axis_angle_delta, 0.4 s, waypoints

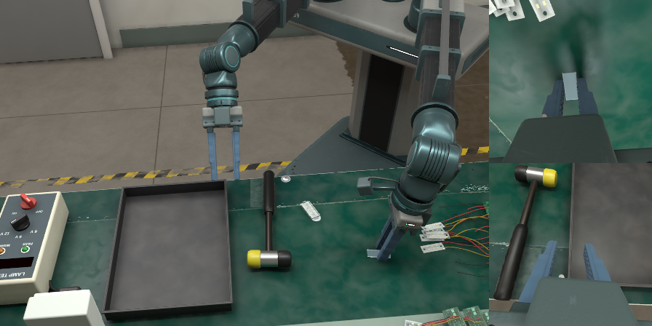R 777 88 76, 51 47 -72, 69 -73 1, 34. L 694 414 14, 10 -15 -98, 81 59 -1, 16. Camera 1289 630 789, -53 -51 -68, -66 75 -4

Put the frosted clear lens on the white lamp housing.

right position: 0.0 0.0 0.0
left position: -0.1 -0.3 0.9; rotation: -0.81 -0.55 -0.19 9.2; gripper: 1.2
